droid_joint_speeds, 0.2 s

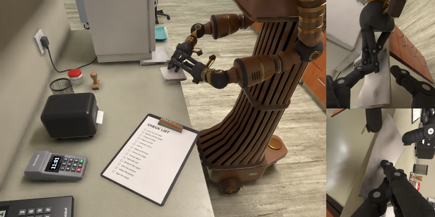R joints -30 -8 109 49 -50 -74, 382 -54 900, 58 61 -54, 40 36 84, 0, tips 0 25 141, 23 9 156, 0 39 158, -23 10 156. L joints -30 -6 106 -109 65 119, 331 6 931, 38 -87 -32, -64 0 -77, 28, tips 0 27 144, 23 -99 132, 0 -18 144, -23 -97 134. Torso joints 931. Camera 539 932 1551, -7 -73 -69, -100 10 0

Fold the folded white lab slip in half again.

[0.00, -0.01, 0.00, -0.01, 0.00, 0.00, 1.00, 0.000, 0.000, 0.000, 0.000, 0.000, 0.000, 0.000, 0.000, 0.000, 0.000, -0.008, -0.002, 0.01, 0.13, -0.15, 0.29, -0.11, -0.33, 0.68, 0.000, -0.008, 0.002, 0.000, 0.000, 0.000, 0.000, 0.008, 0.003, 0.000, 0.003, 0.005, 0.000]
